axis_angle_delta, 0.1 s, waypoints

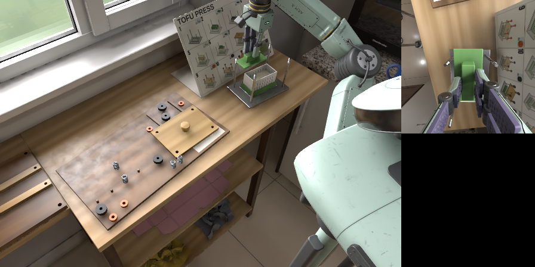R 732 -60 213, 0 0 -100, 99 17 0, 19. Base. Camera -40 484 864, 59 -27 -76, -41 -91 1

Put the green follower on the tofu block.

position: 1.1 -4.3 -2.3; rotation: -0.21 0.09 0.97 1.7; gripper: 1.3
base: 0.0 0.0 0.0
